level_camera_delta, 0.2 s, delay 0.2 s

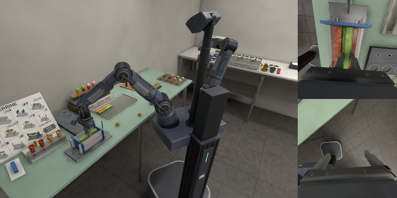R 501 573 1570, 0 100 0, 90 0 44, 110. L -369 804 914, 0 100 1, -82 0 57, 20. Base. Camera 888, 2 50 86, 100 -3 0

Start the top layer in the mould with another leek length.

R500500500 L500500501500500500515 B500500500
